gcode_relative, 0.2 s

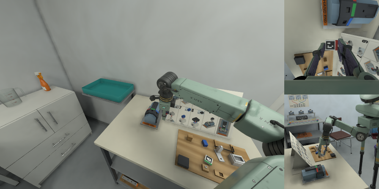R 683 60 951, 24 -3 -97, 97 0 24, 37. Base. Camera 239 33 1359, 79 31 -53, 37 -93 0

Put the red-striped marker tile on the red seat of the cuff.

G91 G1 X14.6 Y43.7 Z3.6 A-3.6 B3.5 C-0.9 S0.0
